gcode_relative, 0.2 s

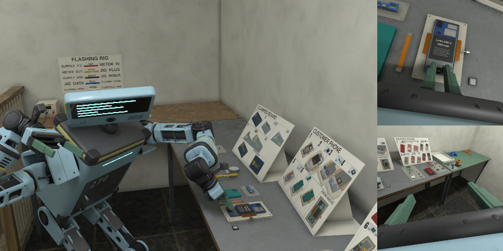R 376 -378 1171, 95 7 -30, 17 -92 35, 110. L 646 120 845, 43 45 -79, 71 -70 -1, 17. Base. Camera 1224 -974 1540, -55 79 -29, 83 56 -3

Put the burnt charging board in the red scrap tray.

T2 G91 G1 X0.8 Y-0.6 Z-7.9 A0.0 B0.0 C0.5 S16.7
